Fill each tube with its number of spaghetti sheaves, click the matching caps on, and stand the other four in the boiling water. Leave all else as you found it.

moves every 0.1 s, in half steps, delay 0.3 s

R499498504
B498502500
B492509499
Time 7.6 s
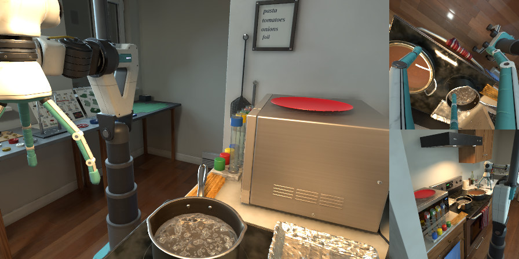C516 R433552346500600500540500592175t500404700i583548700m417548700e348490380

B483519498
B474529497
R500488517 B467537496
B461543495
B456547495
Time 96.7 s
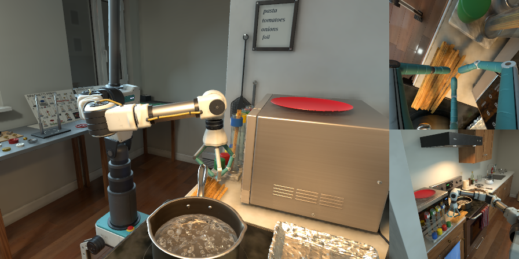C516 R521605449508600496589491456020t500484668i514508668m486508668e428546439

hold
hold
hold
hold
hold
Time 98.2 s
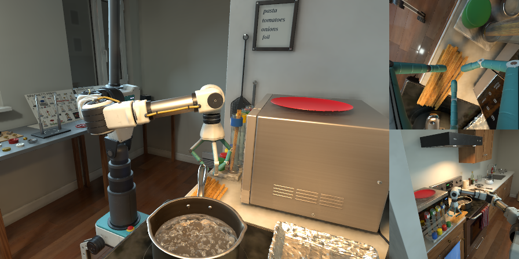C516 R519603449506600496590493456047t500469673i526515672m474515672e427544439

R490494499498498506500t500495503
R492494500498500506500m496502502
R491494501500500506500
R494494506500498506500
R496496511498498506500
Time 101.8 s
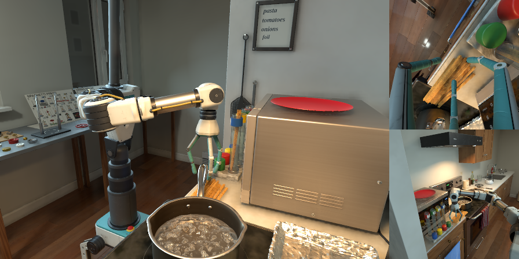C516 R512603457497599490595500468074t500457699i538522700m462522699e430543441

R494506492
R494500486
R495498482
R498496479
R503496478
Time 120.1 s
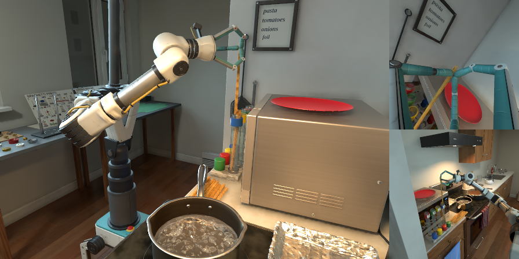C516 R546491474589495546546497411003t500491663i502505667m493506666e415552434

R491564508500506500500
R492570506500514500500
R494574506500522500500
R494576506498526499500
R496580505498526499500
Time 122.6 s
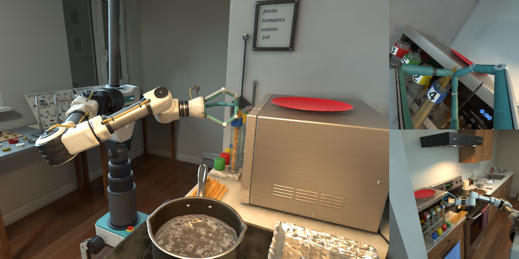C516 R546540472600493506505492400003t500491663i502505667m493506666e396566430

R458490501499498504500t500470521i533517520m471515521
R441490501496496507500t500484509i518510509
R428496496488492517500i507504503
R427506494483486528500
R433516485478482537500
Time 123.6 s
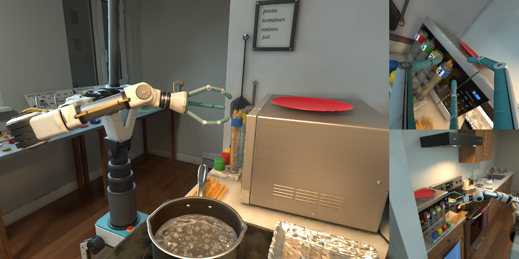C516 R527545468597520516520481404075t500456700i538522700m462522700e376552429

R465554491469472551500
R468556490469474551500
R471558491469474551500
R476560490469476551500e563474501
R482564490469474551500e579476504
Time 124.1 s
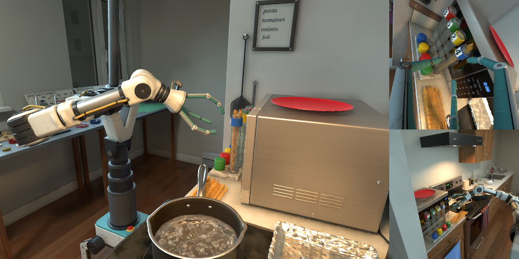C516 R518558466579556525546473415074t500456700i538522700m462522700e381550429

R488566490469476551500e582474507
R494568492469476551500
R500568492469476553500
R504570493469476553500
R508572494469476551500
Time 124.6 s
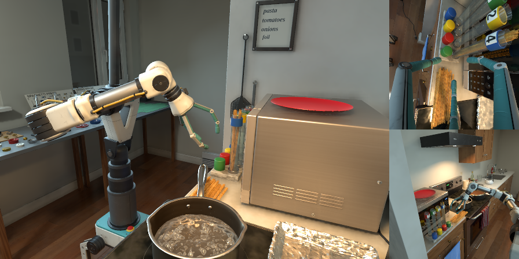C516 R513574463550584521568477431074t500456700i537522700m462522700e396545430

R512572495469476551500
R511572497470476549500
R511566499471478545500
R508558500475482538500
R504546501480486531500
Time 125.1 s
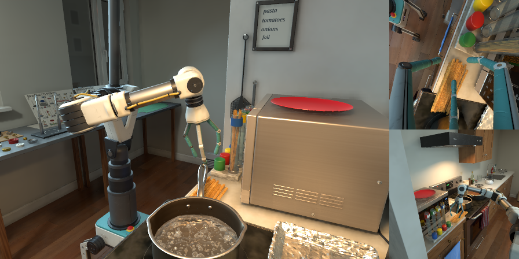C516 R512590460513599508585493448074t500456700i537522700m462522700e419541436

R503532503485490522500
R501520503490492513500
hold
hold
hold
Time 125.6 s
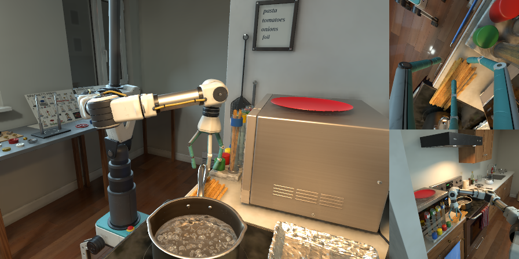C516 R512600459491599494590505457074t500456700i537522700m462522700e432541442

hold
R489512507500506500500
R482524509500510500500
R482532509
R488526505
R494516500
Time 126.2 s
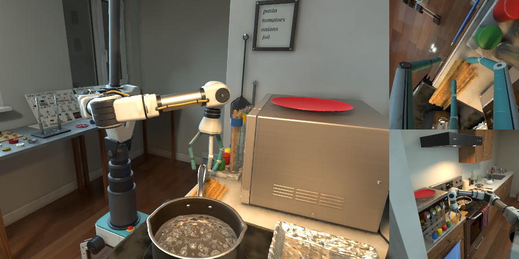C516 R511601459491599493590506457074t500456700i537522700m462522700e432541442

R494508494
R493502489
R493498483
R496496480
R500496479
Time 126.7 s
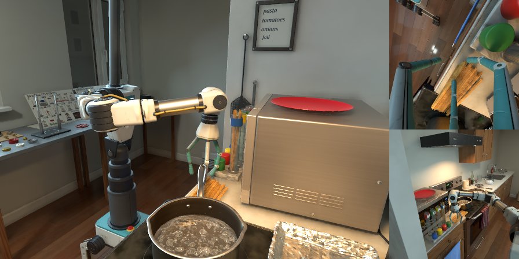C516 R509606459490599494589506454074t500456700i537522700m462522700e430543441

R504496480
R507496485
R506492494
R503488503
R501482509
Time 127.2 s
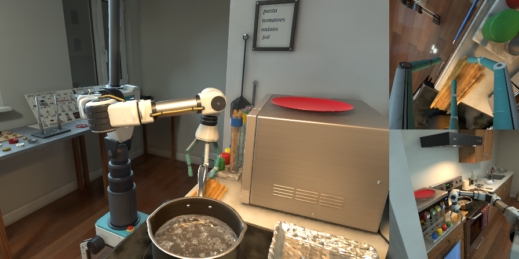C516 R509606454490599494589506454074t500456700i538522700m462522700e429543440

R499480510
R499484510
R498490506
hold
hold
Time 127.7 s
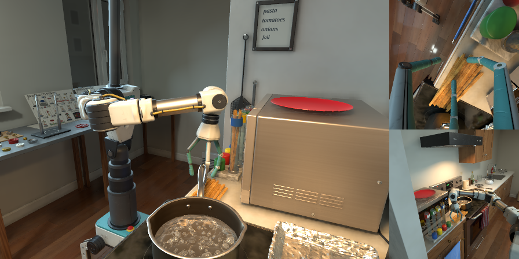C516 R510604454490599494589506454074t500456700i537522700m462522700e430542441

hold
hold
R515502492501502498500t500506488i495497487m505497488
R533506483503502497500t500512473i490494472m510495473
R543512476504504495500t500512471i491494471m510495471
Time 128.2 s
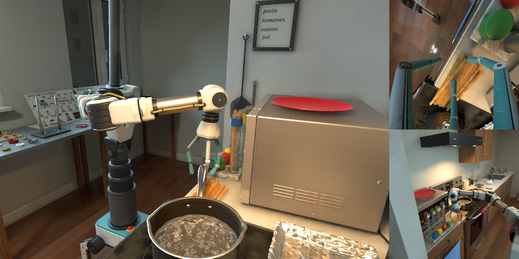C516 R510603455490599494589506454074t500456700i537522700m462522700e430542441

R543514476504502495500t500510482i492495483m508495482
R526514483502504494500t500510494i492495494m508495494
R512514489502502494500t500503499i498499499m501499499
R501514496502504494500t500504498i495497498m505497498
R498516499502502494500t500502500i498499500m502499500
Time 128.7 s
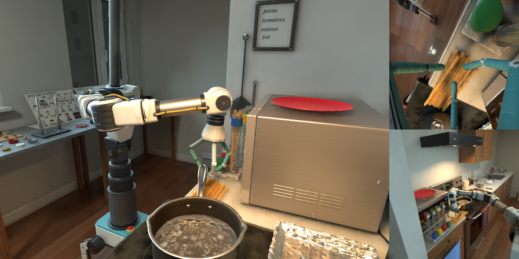C516 R516605451492600496588505453040t500473668i523513668m477513668e434544443

R497516501502502494500t500504501i496498501m504498501
R497516503502502494500t500503499i496498499m504498499e486508491
R496514507504504495500t500509495i489494494m511494494
R492514512504504495500t500500501i500500501m500500501
R488514517504504495500i504502503m497502503
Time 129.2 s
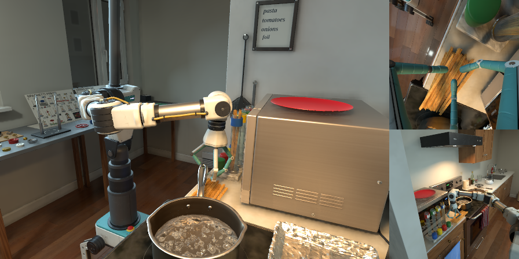C516 R518609450496600498587502451027t500480667i517510667m483510668e432546441

R486516519t500496503m495503503
R487514515501502496500
R493516510
R496516505
R499514504
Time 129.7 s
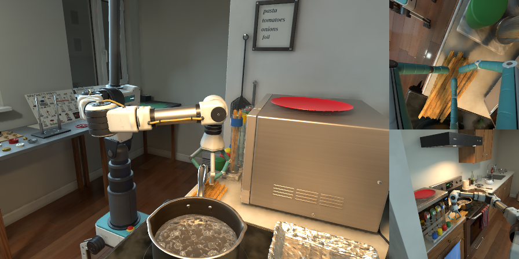C516 R516613452499600500586501449025t500481668i516509668m484509668e428547439

hold
hold
R499498502
hold
hold
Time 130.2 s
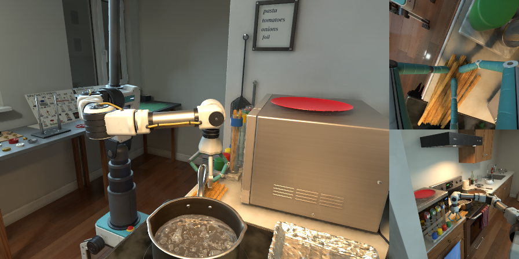C516 R516616453500600500586500449025t500481668i516509668m484510667e427549439

Rt500505500i495498500m504497500
hold
Rt500505500i496497500m504498500
Rt500505500i496497500m504498500
Rt500500501i496497500m504498500
Rt500499500i495497500m499500500
Ri495496499
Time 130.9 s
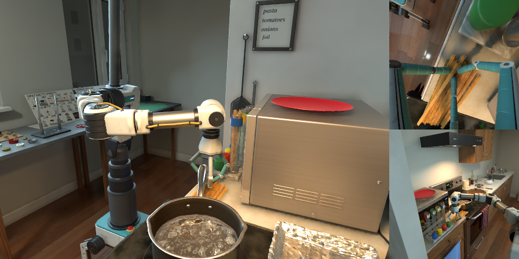C516 R516616452500600500586500449014t500487668i512507668m488507668e427549439

Ri495496499m498500500
Rt500502499i499498498m503498499
Rt500505497i497497497m506497497
Rt500506497
hold
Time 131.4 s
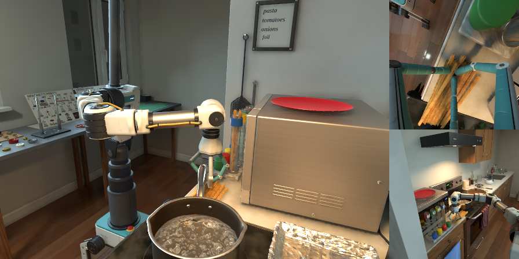C516 R516616452500600500586500449011t500485668i506505668m488506668e427549439

Rt500504499i497496498m501498500
Rm500497500
hold
hold
Rt500508495i495493495m504495497
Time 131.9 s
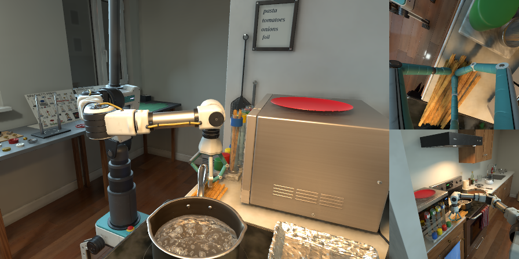C516 R516616453500600500586500449007t500487667i505505667m493506666e427549439

Rt500513493i490490492m509492494
Rt500513492i487490490m512492492
hold
Rt500508496i490491491m510492492
Rt500508497i490490490m511491491
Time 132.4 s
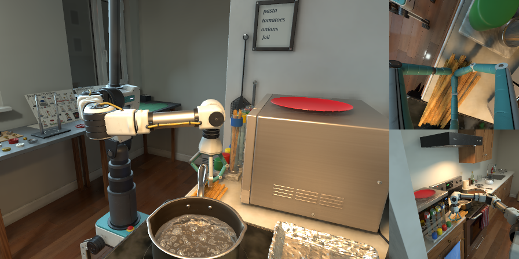C516 R516616452500600500586500449004t500489665i503505667m494505666e427549439

hold
hold
R499496504
R499494504
R499490504
R501482503
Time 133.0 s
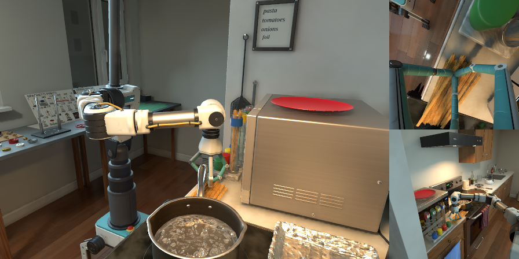C516 R516616452500600500586500449003t500491663i503505667m494506666e427549439

R508472500
R515464500
R513468500
hold
hold
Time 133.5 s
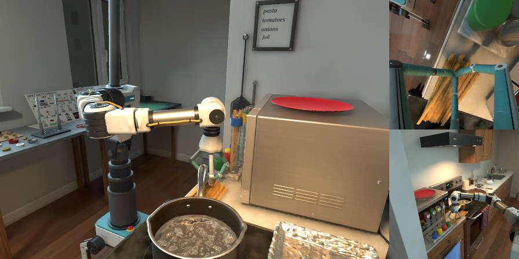C516 R517612452500600500586500449003t500491663i503505667m494506666e428547439

hold
hold
R508482500
R515464498
R521442500501500496500
R515426505504502493500
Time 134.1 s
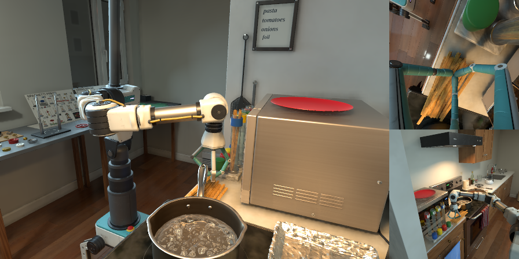C516 R518610452500600500586500449003t500491663i503505667m494506666e430546440

R495414517513504485500
R474402530522508476500
R462388541532512466500
R464376548537514461500
R480366550540516458500e418502468
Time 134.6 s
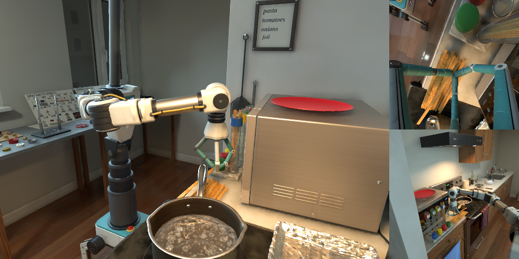C516 R521598453505600504585498448003t500491663i503505667m494506666e428542440

R499362550541516456500e432500477
R512358548542516454500
R522356544543516455500
R525358539543516455500
R530360537543516455500
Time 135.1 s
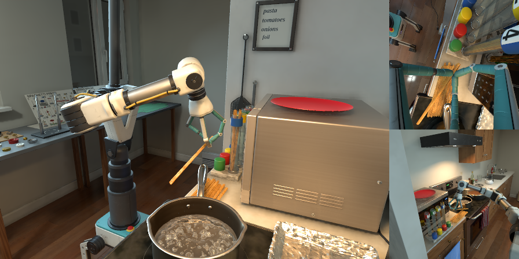C516 R518572463534590527577490437003t500491663i503505667m494506666e412542433

R534360534542516454500
R534358534541516454500e479516493
R534358532541516454500e483514495
R533360529543516455500e485518495
R531360528541516454500e489522496
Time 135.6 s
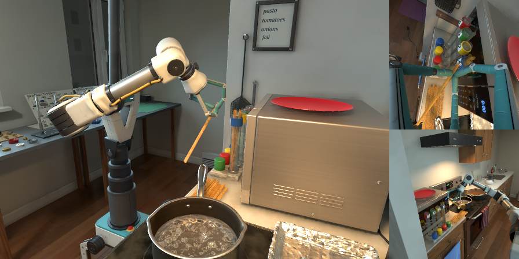C516 R526542472563564545566488426003t500491663i503505667m494506666e406544432

R528360525541516454500e499524497
R527366521539516456500e503522499
R525376514538514458500e506522500
R522398509532512466500
R520424504525508472500
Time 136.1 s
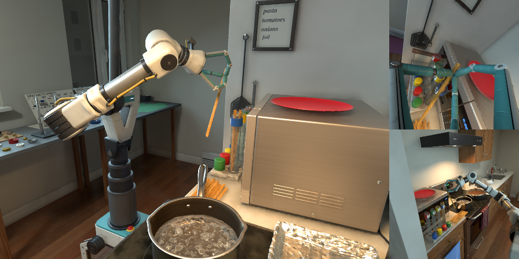C516 R534511477582527550553493416003t500491663i503505667m494506666e405547431

R512454502
hold
hold
R499496504501502498500
hold
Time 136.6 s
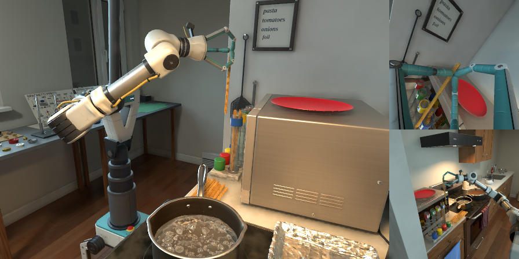C516 R539492478588500547547499412003t500491663i503505667m494506666e407548432

hold
hold
R509498499501500498500
R519500493499500496500
R531500489
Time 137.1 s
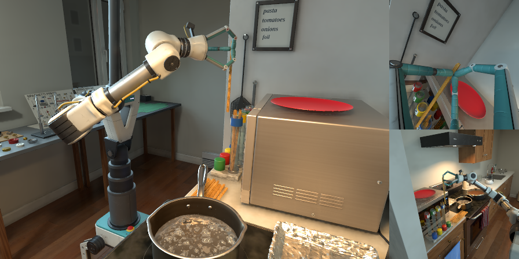C516 R539492478589499546546499411003t500491663i503505667m494506666e407549431

R536500486499500496500
R533502487
R526506489
R516518495
R504530501
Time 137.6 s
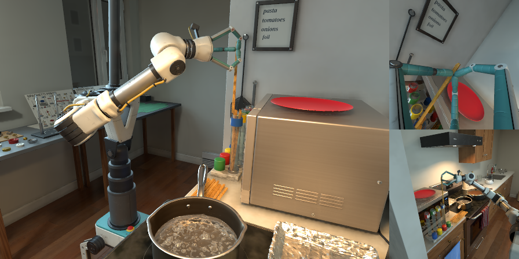C516 R544492475589497546546498411003t500491663i503505667m494506666e412551433

R496546507500502500500
R491558508500504500500
R489568507500512500500
R492574506500518500500
R494578506500524500500
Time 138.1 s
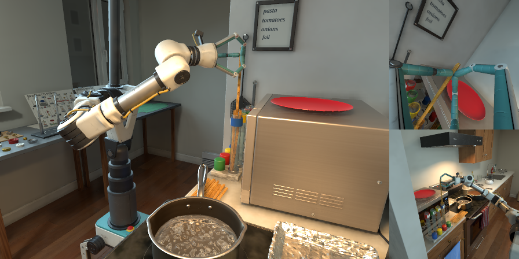C516 R546499474589497545545498411003t500491663i503505667m494506666e411555432

R496578505500528500500e433488487
R498580506499530502500
R496580505497530501500
R495576509497528501500
R496574507500526500500e478502497
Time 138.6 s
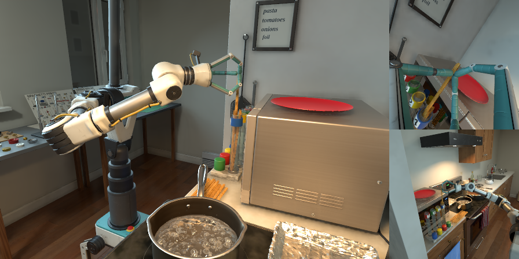C516 R546515473595497530530498405003t500491663i503505667m494506666e399555430

R498572506500524500500e492540498
R499574502502526501500
R500568500500522500500
R498558499500516500500
R497542501
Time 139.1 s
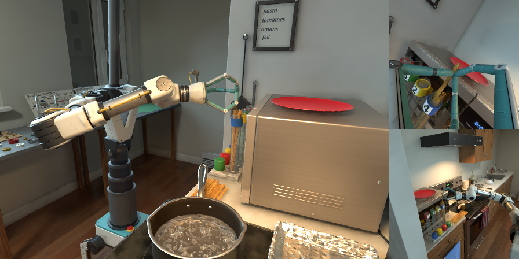C516 R546532473599497513513498401003t500491663i503505667m494506666e395556429

hold
hold
hold
hold
hold
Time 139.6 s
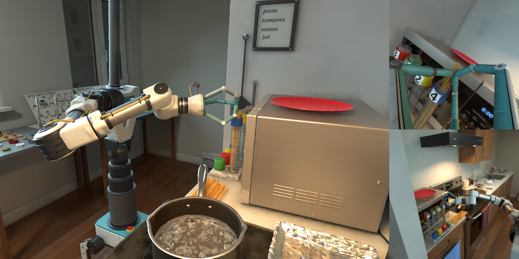C516 R546540472600497506506498400003t500491663i503505667m494506666e395562430

hold
hold
hold
hold
R497496503t500508498i490490491m511491492
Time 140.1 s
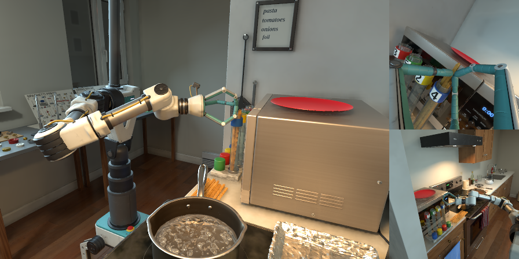C516 R546540472600497506506498400003t500491663i503505667m494506666e395562430

R494494505t500500511i498495506m503496506
R484490503t500486525i514505521m490504520
R474488504t500468532i532515528m475512527
R454486500497498503500t500472522i528514520m476513520
R438488497494496506500t500484509i519510509m480511511
R428496490486492517500m491505504
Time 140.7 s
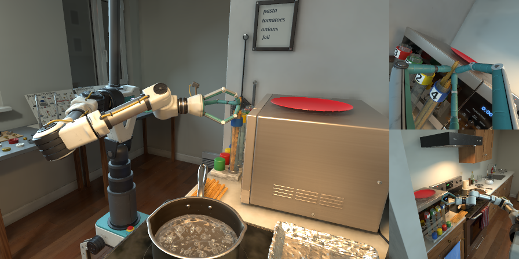C516 R544539472600497506505498400035t500473691i519512690m482511689e394562429

R424504483481486528500i503502501
R431518472474482538500
R440528463470478543500
R454540458469476545500
R463548457467474546500
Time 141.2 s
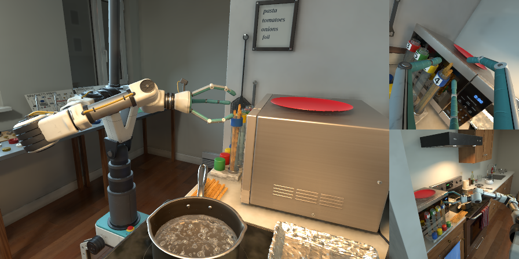C516 R530541469599511511512490401074t500457700i538522699m463521699e379553429

R473554460466472548500
R481558459464472549500
R492562460466472550500
R500566458464474549500e571478499
R507568463464476549500e579476502
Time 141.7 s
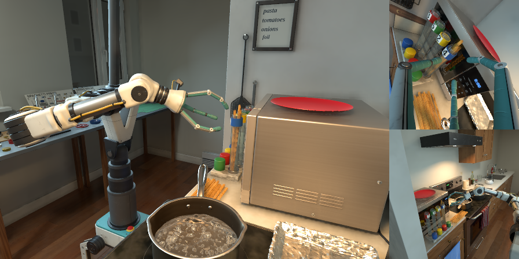C516 R522553460587545520534475410074t500457700i538522699m463521699e378551429

R513570466464476549500
R517572474464476549500
R519576481464476549500
R515578492464476549500
R510580503464476549500
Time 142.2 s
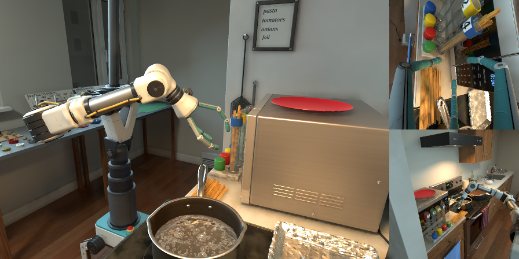C516 R522570451562576519559470425074t500457700i538522699m463521699e395547429

R505582512464478549500
R500580519464478548500
R495576522467480544500
R493568521471480539500
R492556518475484534500
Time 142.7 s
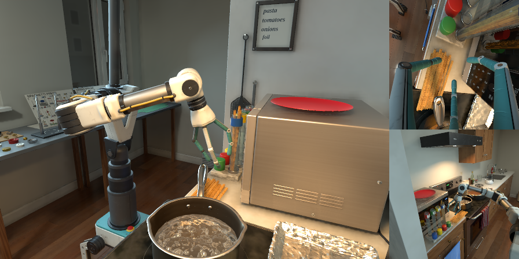C516 R522588450530595505580478444074t500457700i538522699m463521699e416542434

R494544513479486527500
R495532511483490520500
R498522508490492513500
R498514506493496508500
hold
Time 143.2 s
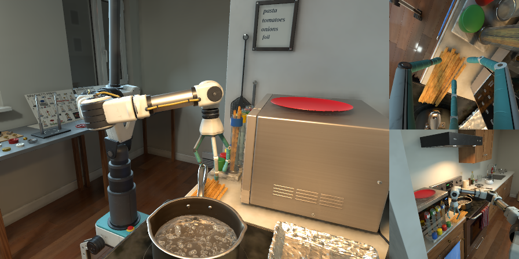C516 R520601452507599490590489457074t500457700i538522699m463521699e428541440

hold
hold
hold
R501496504504500508500
R501494503506500514500
R503494503511500520500
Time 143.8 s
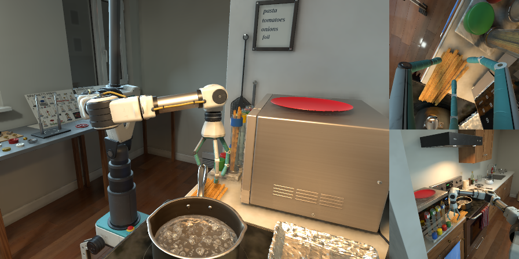C516 R519603452504599487591491459074t500457700i538522699m463521699e430541441

R503494503510500522500
R501494503
hold
hold
R497496503500500500500
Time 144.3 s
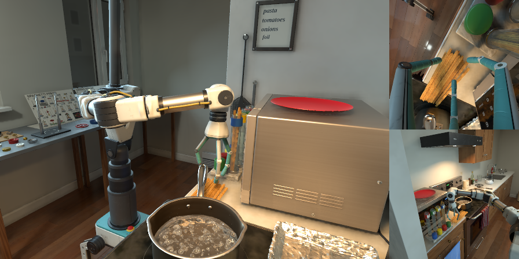C516 R519602453493599493591503459074t500457700i538522699m463521699e437541445

hold
hold
hold
hold
hold
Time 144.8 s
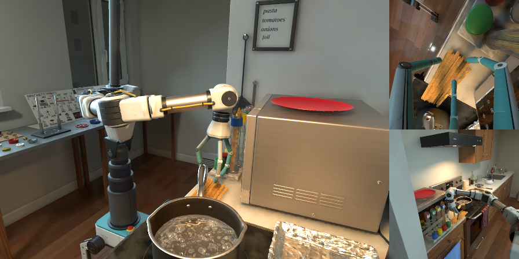C516 R519602453491599494591506459074t500457700i538522699m463521699e438541446

hold
hold
hold
hold
hold
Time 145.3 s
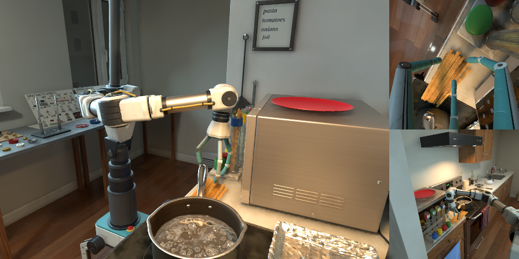C516 R519602453491599494591506459074t500457700i538522699m463521699e438541446

hold
hold
hold
hold
hold
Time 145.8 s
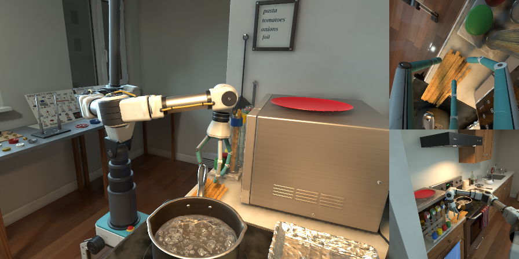C516 R519602453491599494591506459074t500457700i538522699m463521699e438541446

hold
hold
hold
R494504505
R491512508500502500500
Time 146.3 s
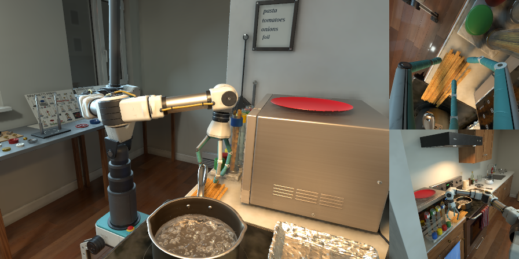C516 R519602453491599494591506459074t500457700i538522699m463521699e438541446

R488520513500504500500
R488522517
R491522516
R495520511
R496514501
R494506492
